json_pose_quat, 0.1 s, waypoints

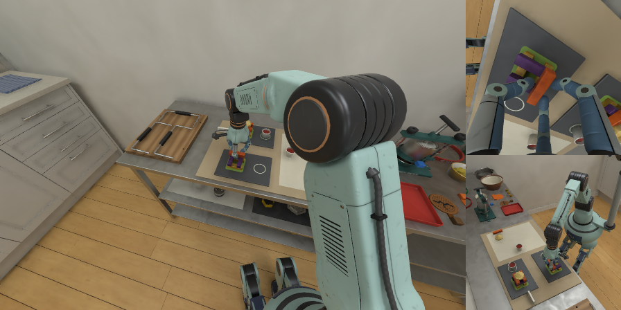R 520 114 72, -1 0 -100, 93 -37 -1, 30, tips 0 -26 147, 18 12 146, -18 12 146. Base. Camera 60 199 581, 66 -9 -75, -14 -99 0
{"arm": {"position": [0.520, 0.114, 0.072], "rotation": [0.001, -0.829, -0.560, 0.003], "gripper": 0.030, "thumb": [0.000, -0.026, 0.147], "index": [0.018, 0.012, 0.146], "middle": [-0.018, 0.012, 0.146]}, "base": [0.000, 0.000, 0.000]}

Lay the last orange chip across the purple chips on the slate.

{"arm": {"position": [0.520, 0.114, 0.071], "rotation": [0.002, -0.833, -0.554, 0.003], "gripper": 0.037, "index": [0.024, 0.015, 0.146], "middle": [-0.024, 0.014, 0.146]}}
